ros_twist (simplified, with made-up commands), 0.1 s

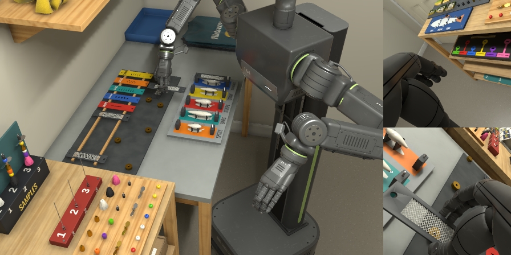R 273 -398 915, 1 2 -100, 70 71 2, 34, tips 12 15 104, 20 61 105, 5 62 105, -9 35 47, -18 35 43. L 381 389 1112, 0 0 -100, -99 -17 0, 81, tips 13 10 103, 18 -89 104, 3 -90 105, -11 -90 102, -24 -88 86. Base. Camera 882 887 1963, -36 -65 -67, -86 51 -2

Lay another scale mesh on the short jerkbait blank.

right_twist: {linear: {x: -0.266, y: 0.064, z: 0.001}, angular: {x: 0.00, y: 0.00, z: 0.00}}
right_gripper: {position: 0.019}
right_thumb: {thumb_x: 0.000, thumb_y: 0.000, thumb_z: 0.000}
right_index: {index_x: 0.000, index_y: 0.000, index_z: 0.000}
right_middle: {middle_x: 0.000, middle_y: 0.000, middle_z: 0.000}
right_ring: {ring_x: 0.000, ring_y: 0.000, ring_z: 0.000}
right_little: {little_x: 0.000, little_y: 0.000, little_z: 0.000}
left_twist: {linear: {x: 0.000, y: 0.000, z: 0.000}, angular: {x: 0.00, y: 0.00, z: 0.00}}
left_gripper: {position: 0.081}
left_thumb: {thumb_x: 0.000, thumb_y: 0.000, thumb_z: 0.000}
left_index: {index_x: 0.000, index_y: 0.000, index_z: 0.000}
left_middle: {middle_x: 0.000, middle_y: 0.000, middle_z: 0.000}
left_ring: {ring_x: 0.000, ring_y: 0.000, ring_z: 0.000}
left_little: {little_x: 0.000, little_y: 0.000, little_z: 0.000}
cmd_vel: {linear: {x: 0.000, y: 0.000}, angular: {z: 0.00}}
